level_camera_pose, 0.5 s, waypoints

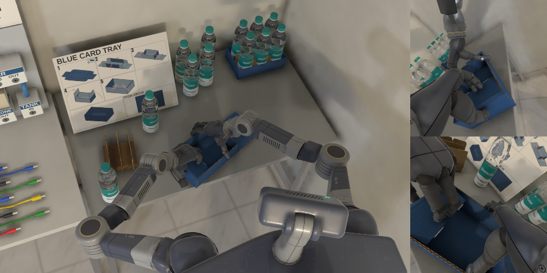R 123 1586 988, -6 99 -13, -78 3 62, 96, tips 15 -36 107, 22 127 109, 4 126 111, -12 122 112, -29 118 92. L 52 1569 892, 16 98 15, -69 21 -70, 47, tips 15 -17 124, 24 -78 126, 6 -79 125, -10 -40 66, -21 -39 59. Base. Camera 1635, 6 84 54, 100 -7 0
R531896497494599487422503562096t500500500i500500500m500500500r500500500l500500500 L513892473516598515431521430047t500500500i500500500m500500500r500500500l500500500 B500500500

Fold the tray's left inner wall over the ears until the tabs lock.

R531898497493599488421502562096t499504503i500498501m500501499r500498501l500499501 L513897474489599489431484429036t501492499i499504500m500505500r500500498l500500499
